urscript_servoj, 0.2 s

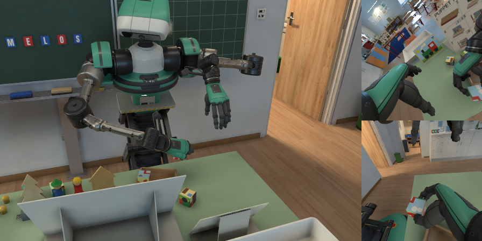R joints 72 25 -74 78 116 -70 -21, 427 54 97, -62 16 -77, 25 97 0, 41, tips 15 18 124, 24 74 125, 6 74 125, -10 43 56, -22 42 51. L joints 91 63 -69 129 63 -87 63, 471 174 249, 0 0 -100, -100 0 0, 96, tips 15 12 123, 21 -106 124, 4 -106 125, -13 -107 122, -28 -104 102. Torso joints 221. Camera 1440 -246 772, -85 26 -45, 28 96 1
servoj([1.2518, 0.4302, -1.2997, 1.3644, 2.0168, -1.2171, -0.3715]) # right
rq_move(147) # right
set_thumb([0.015, 0.018, 0.124]) # right
set_index([0.024, 0.074, 0.125]) # right
set_middle([0.006, 0.074, 0.125]) # right
set_ring([-0.010, 0.043, 0.056]) # right
set_little([-0.022, 0.042, 0.051]) # right
servoj([1.5935, 1.0999, -1.2130, 2.2543, 1.0954, -1.5136, 1.1054]) # left
rq_move(0) # left
set_thumb([0.015, 0.012, 0.123]) # left
set_index([0.021, -0.106, 0.124]) # left
set_middle([0.004, -0.106, 0.125]) # left
set_ring([-0.013, -0.107, 0.122]) # left
set_little([-0.028, -0.104, 0.102]) # left
set_torso([0.221])

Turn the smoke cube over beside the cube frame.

servoj([1.2276, 0.3561, -1.3076, 1.2996, 1.9933, -1.1815, -0.3767]) # right
rq_move(186) # right
set_thumb([0.016, 0.030, 0.122]) # right
set_index([0.023, 0.068, 0.124]) # right
set_middle([0.007, 0.068, 0.123]) # right
set_ring([-0.010, 0.044, 0.055]) # right
